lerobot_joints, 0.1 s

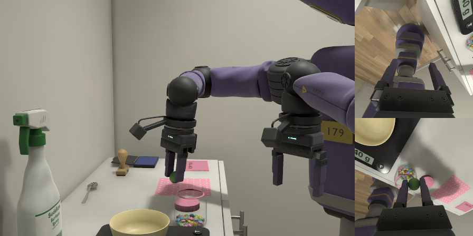R joints 76 85 -74 128 81 -89 -136, 287 -285 112, 6 -8 -99, -2 -100 8, 25. L joints 87 11 -79 126 88 -103 113, 225 -27 142, 0 0 -100, 0 -100 0, 68. Torso joints 327. Camera 795 326 352, -64 -76 -15, -76 65 0
{"right_j1.pos": 76.0, "right_j2.pos": 84.9, "right_j3.pos": -73.7, "right_j4.pos": 127.5, "right_j5.pos": 80.5, "right_j6.pos": -88.8, "right_j7.pos": -136.3, "right_grip.pos": 36, "left_j1.pos": 86.6, "left_j2.pos": 11.2, "left_j3.pos": -79.1, "left_j4.pos": 125.6, "left_j5.pos": 87.7, "left_j6.pos": -102.7, "left_j7.pos": 113.3, "left_grip.pos": 100, "t1.pos": 327.1}

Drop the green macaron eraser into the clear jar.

{"right_j1.pos": 75.4, "right_j2.pos": 85.2, "right_j3.pos": -73.3, "right_j4.pos": 131.6, "right_j5.pos": 85.4, "right_j6.pos": -88.6, "right_j7.pos": -139.7, "right_grip.pos": 30, "left_j1.pos": 86.6, "left_j2.pos": 11.2, "left_j3.pos": -79.1, "left_j4.pos": 125.5, "left_j5.pos": 87.7, "left_j6.pos": -102.7, "left_j7.pos": 113.2, "left_grip.pos": 100, "t1.pos": 327.1}
